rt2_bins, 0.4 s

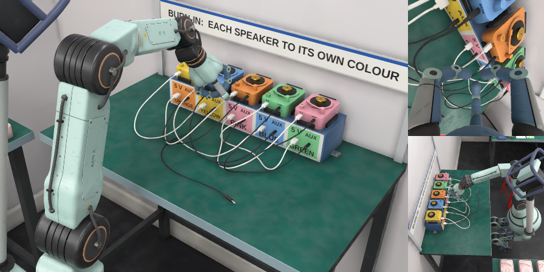R 558 8 152, 51 -23 -83, 35 -82 45, 18, tips 0 -17 132, 15 9 132, -15 9 133. Base. Camera -481 -704 828, 67 50 -54, 60 -80 1

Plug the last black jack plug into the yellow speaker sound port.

0 102 108 116 146 130 72 221 128 128 128 128 128 128 128 128 128 128 128 128
